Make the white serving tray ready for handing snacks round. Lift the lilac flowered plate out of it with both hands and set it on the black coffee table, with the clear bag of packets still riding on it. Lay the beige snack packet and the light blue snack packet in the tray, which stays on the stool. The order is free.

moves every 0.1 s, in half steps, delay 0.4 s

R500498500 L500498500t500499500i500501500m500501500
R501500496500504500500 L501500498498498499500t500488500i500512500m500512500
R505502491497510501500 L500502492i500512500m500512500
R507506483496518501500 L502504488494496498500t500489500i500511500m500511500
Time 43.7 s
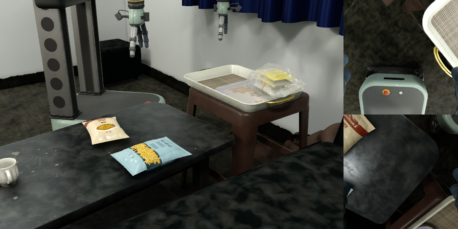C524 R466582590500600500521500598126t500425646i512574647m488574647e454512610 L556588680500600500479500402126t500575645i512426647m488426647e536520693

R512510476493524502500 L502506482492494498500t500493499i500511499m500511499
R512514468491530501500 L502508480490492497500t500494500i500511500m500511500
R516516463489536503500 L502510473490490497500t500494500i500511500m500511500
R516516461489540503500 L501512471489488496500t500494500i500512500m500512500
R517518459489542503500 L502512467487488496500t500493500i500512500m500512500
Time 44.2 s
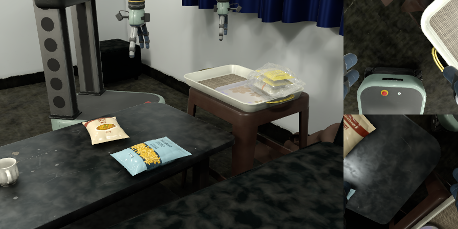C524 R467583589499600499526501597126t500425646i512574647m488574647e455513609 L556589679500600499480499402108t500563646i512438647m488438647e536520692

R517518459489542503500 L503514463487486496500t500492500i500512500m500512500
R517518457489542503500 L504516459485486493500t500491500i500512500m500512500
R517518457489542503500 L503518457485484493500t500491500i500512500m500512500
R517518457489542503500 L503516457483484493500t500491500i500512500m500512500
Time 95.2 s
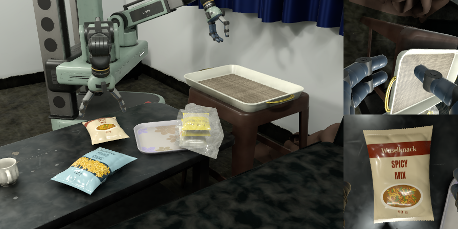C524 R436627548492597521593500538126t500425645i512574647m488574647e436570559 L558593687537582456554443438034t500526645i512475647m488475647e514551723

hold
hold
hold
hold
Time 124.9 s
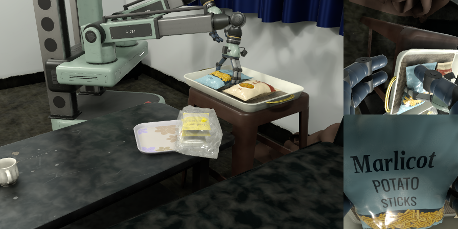C524 R554624623481596482554495416098t500443647i512559647m488558647e542568640 L558593687537582456554443438034t500526645i512475647m488475647e514551723

Rt500494499i500506499m500507499
Rt500494499i500507499m500507499
Rt500494498i500507498m500507498
Rt500494498i500506498m500507498
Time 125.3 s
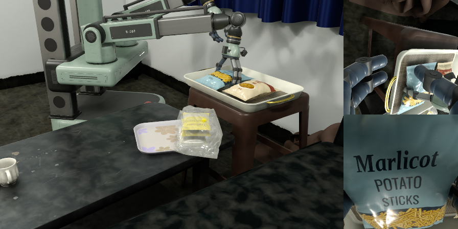C524 R554624623481596482554495416110t500439648i512567647m488565648e542568640 L558593687537582456554443438034t500526645i512475647m488475647e514551723

Rt500493498i500504498m500506498
Rt500494499i500503499
R500496500t500494499
R500480500t500494498
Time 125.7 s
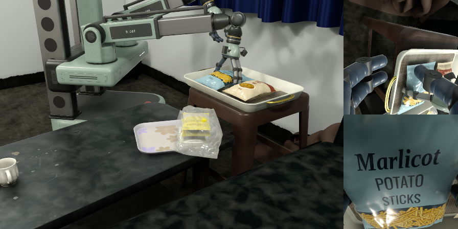C524 R554624623481596482554495416125t500432647i512575646m488574646e542568640 L558593687537582456554443438034t500526645i512475647m488475647e514551723

R500462500
R500438500
R497420501503500499500
R493402508506500494500
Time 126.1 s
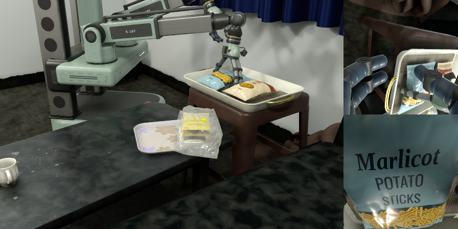C524 R554624623481596482554495416126t500424645i512578645m488578645e542568640 L558593687537582456554443438034t500526645i512475647m488475647e514551723

R486392519512500487500
R478394529519500481500
R473404533524500478500
R475420532524500478500
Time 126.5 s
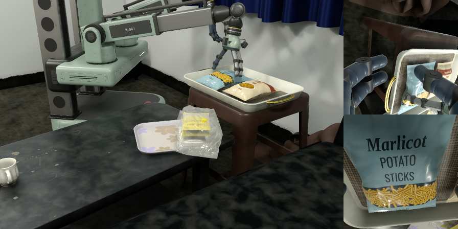C524 R554613623482597483554495416126t500421643i512578645m488578645e542560640 L558593687537582456554443438034t500526645i512475647m488475647e514551723

R479434527520500481500
R486458517
hold
hold
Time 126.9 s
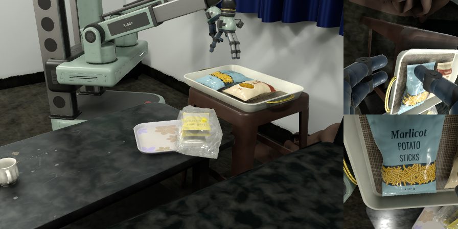C524 R551595628493600493553498415126t500421643i512578645m488578645e534544639 L558593687537582456554443438034t500526645i512475647m488475647e514551723

hold
hold
hold
hold
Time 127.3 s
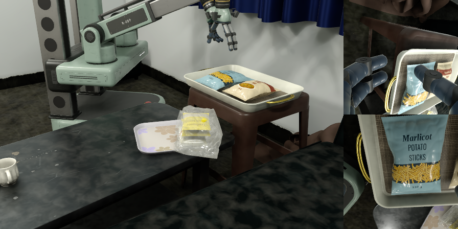C524 R548589631500600500553500415126t500421643i512578645m488578645e527537638 L558593687537582456554443438034t500526645i512475647m488475647e514551723

R500500500
hold
hold
hold
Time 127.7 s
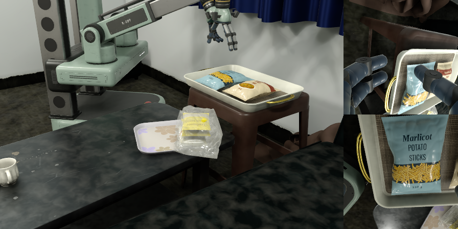C524 R549589631499600500553500415126t500421643i512578645m488578645e527537638 L558593687537582456554443438034t500526645i512475647m488475647e514551723

hold
hold
hold
hold
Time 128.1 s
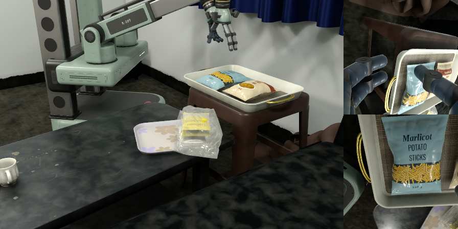C524 R549589631499600500553501415126t500421643i512578645m488578645e527537638 L558593687537582456554443438034t500526645i512475647m488475647e514551723

done
